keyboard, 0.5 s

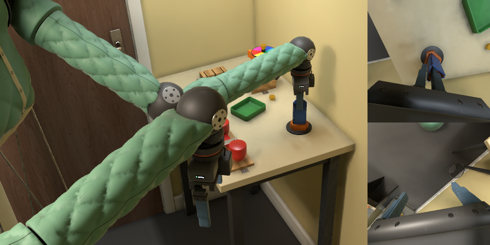R -21 686 707, 0 100 0, 24 0 97, 110. L 293 964 1415, 0 100 0, 12 0 99, 13. Base. Camera 1072, -6 57 82, 99 11 0

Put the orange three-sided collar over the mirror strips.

L> a18 r43 w11 e1
